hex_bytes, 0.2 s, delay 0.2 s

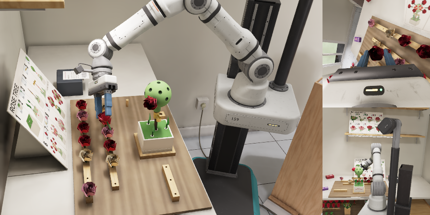R -139 687 929, 14 68 -72, -63 62 46, 43. Base. Camera 870, 5 57 82, 100 -8 0

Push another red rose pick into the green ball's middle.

7027A965F96E8338FEB19800800800
